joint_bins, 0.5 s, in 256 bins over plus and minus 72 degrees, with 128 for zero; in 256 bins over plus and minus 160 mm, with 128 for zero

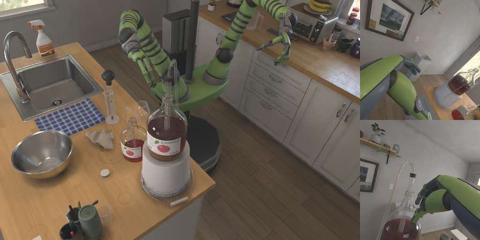R joints -2 -25 -28 94 11 23 -22, 461 -625 486, 72 0 -69, 62 -45 65, 31, tips 15 18 147, 23 64 144, 6 64 144. L joints -32 3 -11 97 40 41 3, 530 -3 441, -15 -85 -50, -98 19 -3, 118, tips 15 27 141, 23 -110 144, 6 -110 144. Torso joints 393. Camera 1194 -1095 1125, -55 47 -69, 61 79 5

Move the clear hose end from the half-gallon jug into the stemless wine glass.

154 131 149 131 101 138 133 68 128 128 128 128 128 128 128 128 128 128 128 128 128 128 128 128 255 128 128 128 128 128 128 128 128 128 128
